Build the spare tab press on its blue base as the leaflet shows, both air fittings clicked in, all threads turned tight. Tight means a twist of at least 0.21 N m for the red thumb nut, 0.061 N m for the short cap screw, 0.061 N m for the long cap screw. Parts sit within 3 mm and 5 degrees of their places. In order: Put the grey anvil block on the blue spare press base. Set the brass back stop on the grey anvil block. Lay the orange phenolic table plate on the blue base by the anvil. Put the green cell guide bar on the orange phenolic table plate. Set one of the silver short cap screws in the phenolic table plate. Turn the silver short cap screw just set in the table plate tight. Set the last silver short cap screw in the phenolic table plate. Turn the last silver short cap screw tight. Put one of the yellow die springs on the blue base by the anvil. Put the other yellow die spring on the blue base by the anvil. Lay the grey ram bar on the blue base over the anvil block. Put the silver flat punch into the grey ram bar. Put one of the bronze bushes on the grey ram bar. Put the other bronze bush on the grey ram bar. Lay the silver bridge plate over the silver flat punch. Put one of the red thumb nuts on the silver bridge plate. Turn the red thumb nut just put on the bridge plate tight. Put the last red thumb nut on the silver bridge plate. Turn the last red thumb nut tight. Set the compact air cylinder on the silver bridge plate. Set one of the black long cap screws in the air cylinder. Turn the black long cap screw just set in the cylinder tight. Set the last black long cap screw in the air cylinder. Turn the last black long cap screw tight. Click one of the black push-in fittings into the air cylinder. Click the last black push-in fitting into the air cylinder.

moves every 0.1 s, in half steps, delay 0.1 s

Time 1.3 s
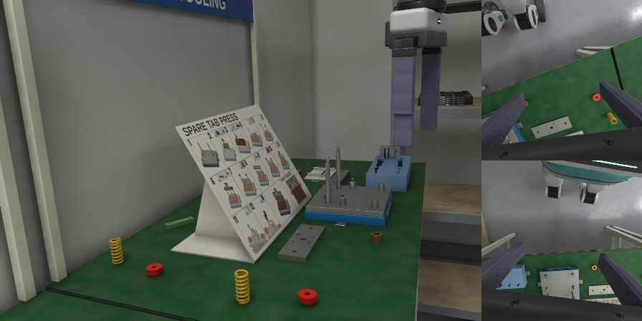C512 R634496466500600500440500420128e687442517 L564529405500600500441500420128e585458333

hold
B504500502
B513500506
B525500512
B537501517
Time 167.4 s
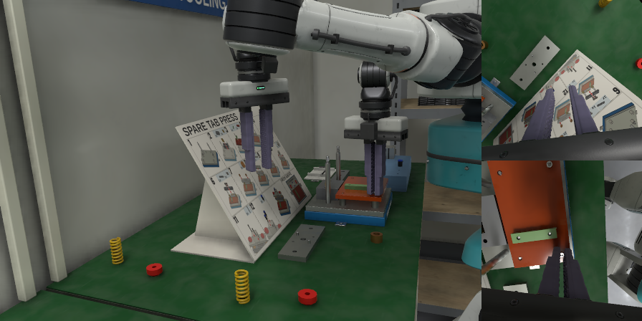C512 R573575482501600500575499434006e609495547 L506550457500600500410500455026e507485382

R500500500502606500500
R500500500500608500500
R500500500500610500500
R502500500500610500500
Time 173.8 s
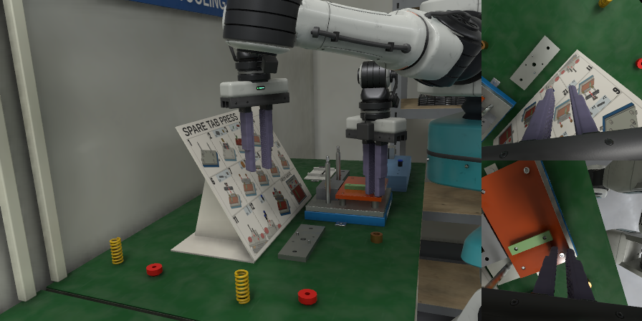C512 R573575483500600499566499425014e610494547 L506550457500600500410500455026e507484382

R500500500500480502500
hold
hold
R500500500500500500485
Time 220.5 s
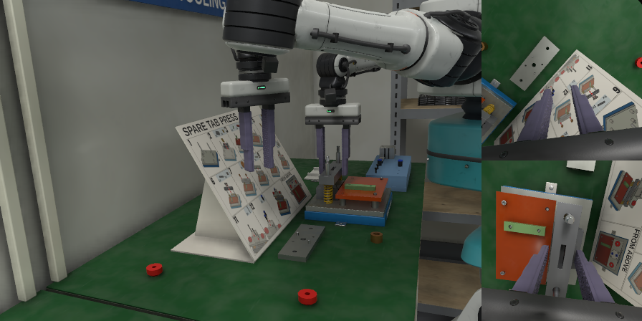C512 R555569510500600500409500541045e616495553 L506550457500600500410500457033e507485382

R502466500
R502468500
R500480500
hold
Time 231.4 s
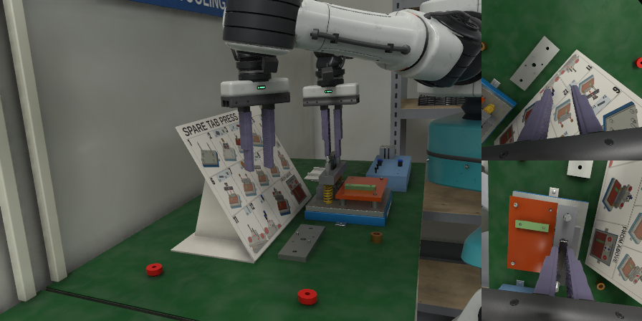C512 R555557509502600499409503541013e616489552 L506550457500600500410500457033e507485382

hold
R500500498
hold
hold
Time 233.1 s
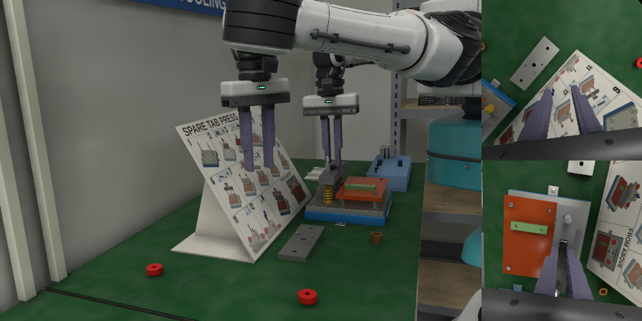C512 R555563509502600499409503541013e615492552 L506550457500600500410500457033e507485382

R500508498
hold
hold
R500500500
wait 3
R500500500500500500511
hold
hold
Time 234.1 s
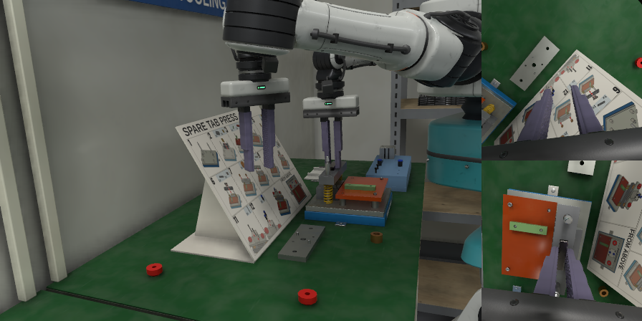C512 R555564509502600499409503541013e615492552 L506550457500600500410500457033e507485382

hold
hold
hold
R500496500
R500488500
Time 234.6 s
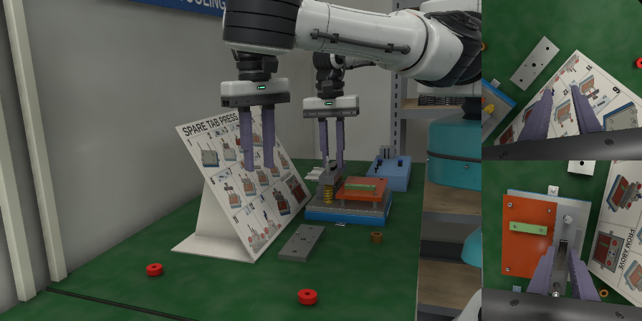C512 R555564509502600499409503541024e615492552 L506550457500600500410500457033e507485382

R500480498
R500476500
R500478500
hold
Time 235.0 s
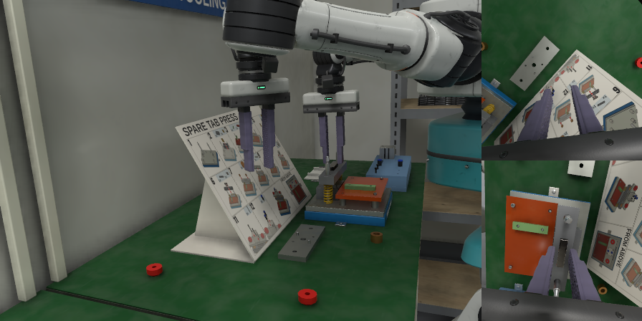C512 R555561509502600499409503541024e615490552 L506550457500600500410500457033e507485382

hold
hold
hold
R495492513500500500516
R488484532
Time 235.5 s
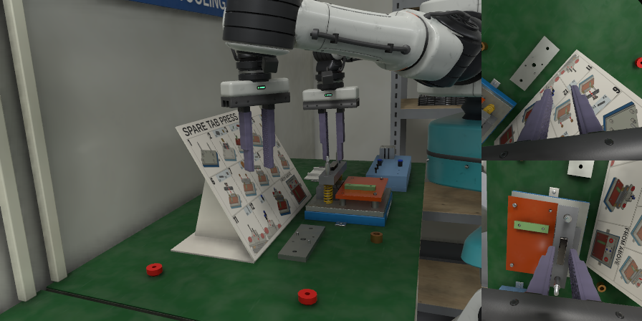C512 R555559509502600499409503541024e615490552 L506550457500600500410500457033e507485382

R477482559
R468486584
R462504601502500502500
R458528606
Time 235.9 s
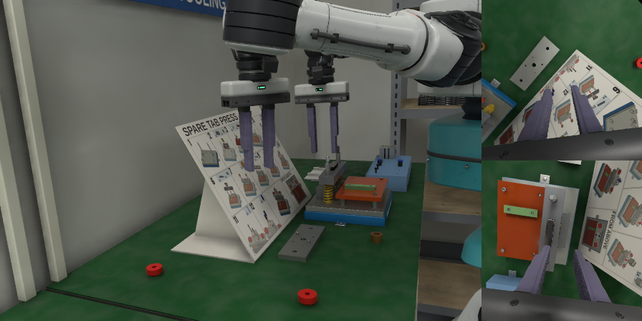C512 R550556521503600498409503541040e617489553 L506550457500600500410500457033e507485382

R461554597
R466572589502500502500
R471584574
R475588559502500504500
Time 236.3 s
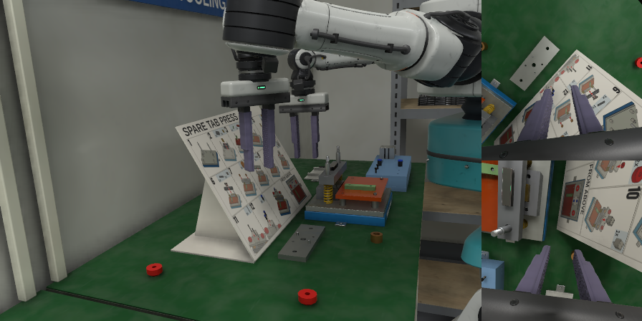C512 R542566542502600499409502541040e615495552 L506550457500600500410500457033e507485382

R483572540
R489548525
R493524511
hold
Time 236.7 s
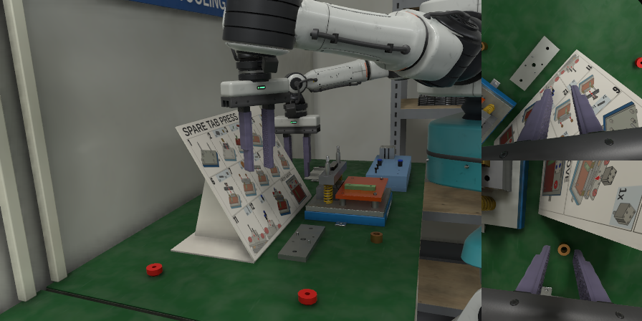C512 R538581552501600499409501541040e612504549 L506550457500600500410500457033e507485382

R500500500
hold
R500502500
R498510500
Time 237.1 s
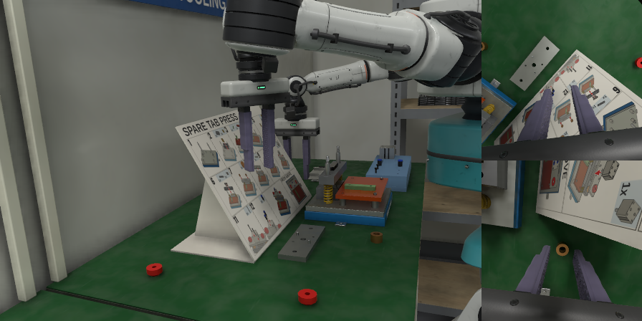C512 R538582552501600500409501541040e612504549 L506550457500600500410500457033e507485382

R498520500
R500530500502500502500
R500536500
R500530500
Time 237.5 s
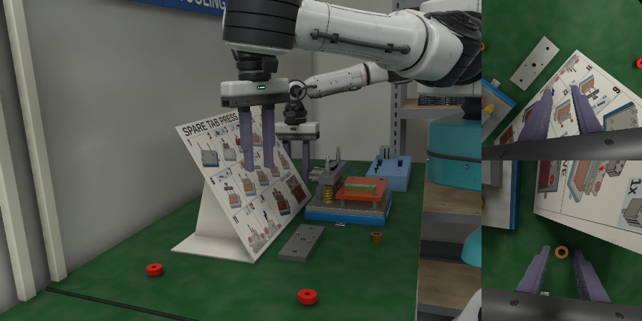C512 R538586552500600500409500541040e612506549 L506550457500600500410500457033e507485382

R500520500
R500510500
hold
R500500500
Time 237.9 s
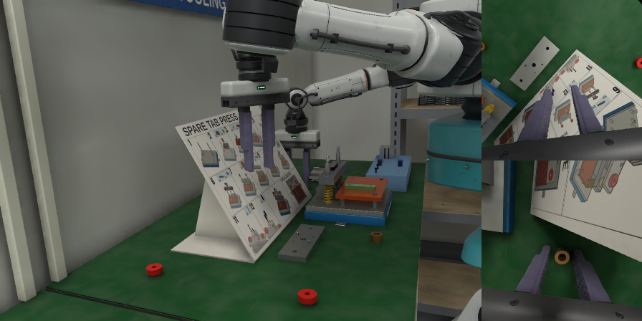C512 R538591552500600501409500541040e611509548 L506550457500600500410500457033e507485382

hold
R500500500500500500460
hold
hold
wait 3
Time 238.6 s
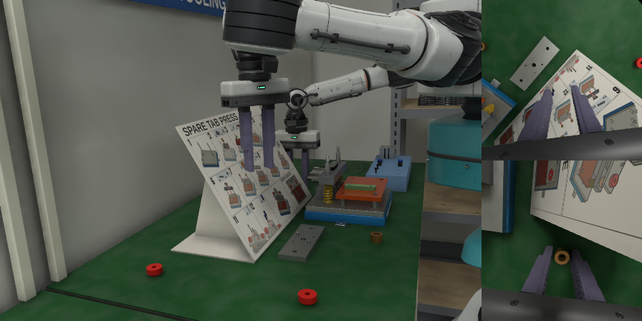C512 R538591552500600501409499541023e611509548 L506550457500600500410500457033e507485382

R500498500
R500488500
R504472498
R512448486
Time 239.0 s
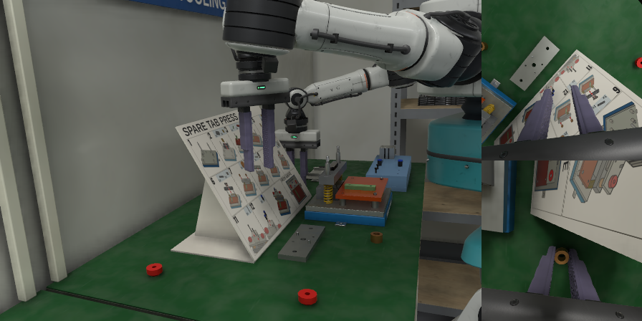C512 R538590552500600501409499541022e612508548 L506550457500600500410500457033e507485382

R523426471
R533410460
R540406449498500498500
R544404444
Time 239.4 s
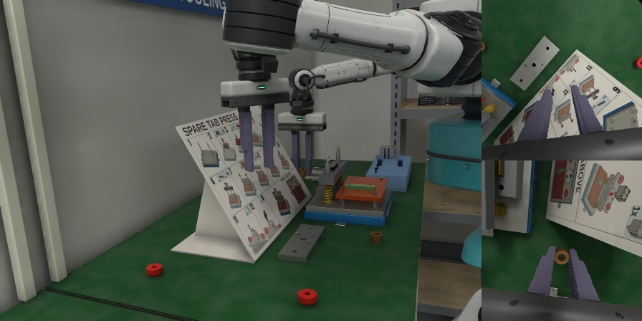C512 R542575547499600501409499541022e617500554 L506550457500600500410500457033e507485382

R546404444
R549414440
R553430435
R549460440
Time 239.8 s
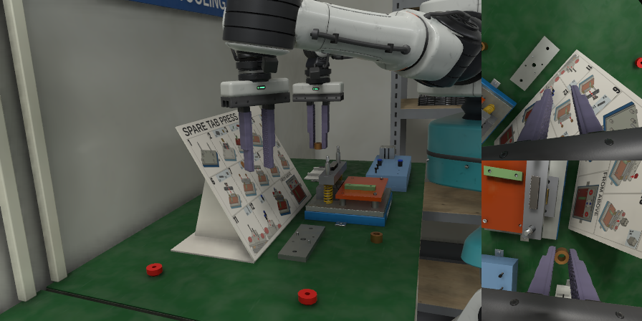C512 R552555535499600501409499541022e624489559 L506550457500600500410500457033e507485382

R540488449
R526506467
R512510484
R503508496
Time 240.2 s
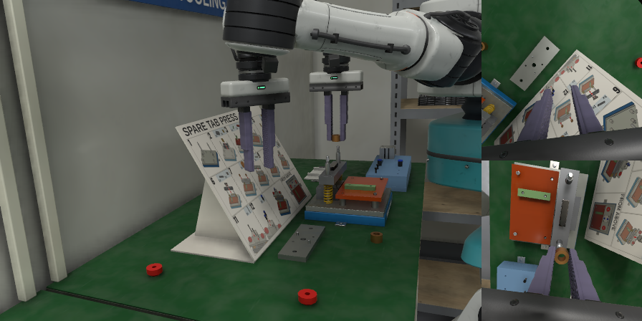C512 R561550524500600501409499541022e627486560 L506550457500600500410500457033e507485382

hold
hold
hold
R500504498
R500508498
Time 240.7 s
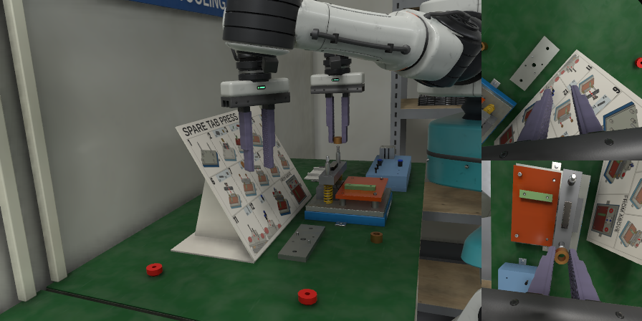C512 R561551523500600500409500541022e627486560 L506550457500600500410500457033e507485382

R500516498
R500524500
R500520500
R498512500
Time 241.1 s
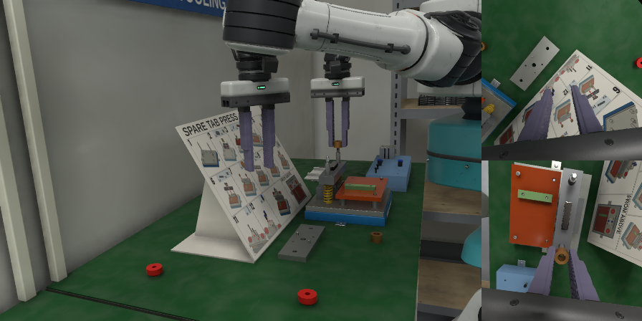C512 R561555523500600500409500541022e626488560 L506550457500600500410500457033e507485382

hold
R500502500
hold
hold
hold
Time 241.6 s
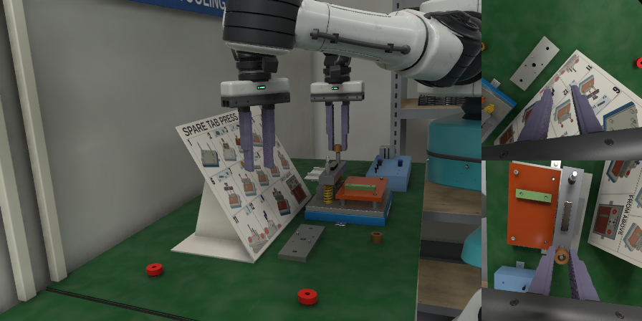C512 R561556523500600500409500541022e626489560 L506550457500600500410500457033e507485382

R500502500502500502500
R500504500
R500508500
R500510502e500498500
R500512502
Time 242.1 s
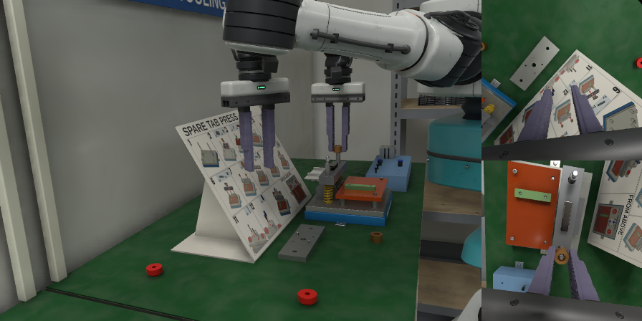C512 R561557523499600501409499541022e626489560 L506550457500600500410500457033e507485382

R500512500
R500512500
R500510500
R500510500
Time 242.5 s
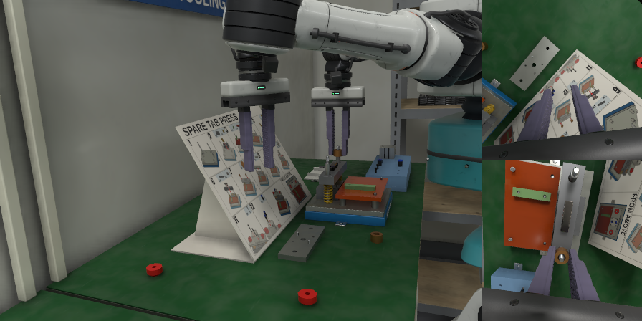C512 R561560523499600501409499541022e626490560 L506550457500600500410500457033e507485382

R500512498
R500512498
R500510500
R500510500
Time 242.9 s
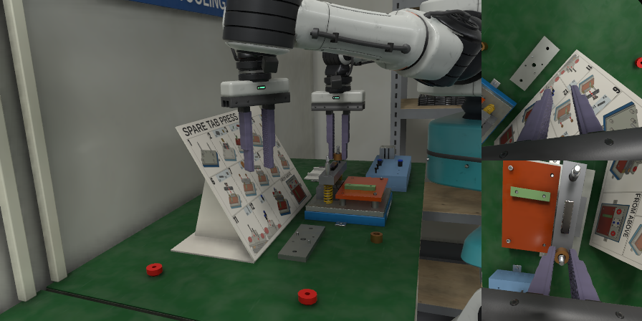C512 R561562523499600501409499541022e626491560 L506550457500600500410500457033e507485382

R500510500
R500506500
hold
hold
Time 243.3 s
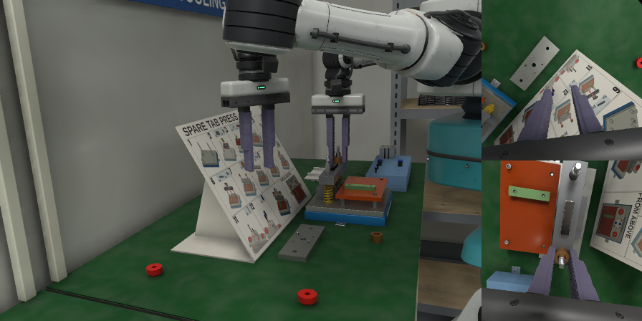C512 R561564523499600501409499541022e626492561 L506550457500600500410500457033e507485382

R500500500500502500512
hold
hold
hold
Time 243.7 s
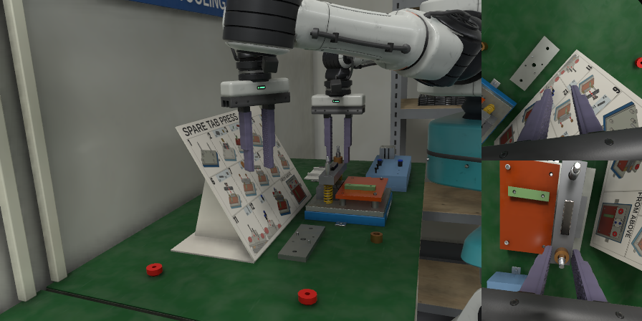C512 R561564523499600501409499542034e626492561 L506550457500600500410500457033e507485382

R500494500
R500480500
R500470500
R500468500
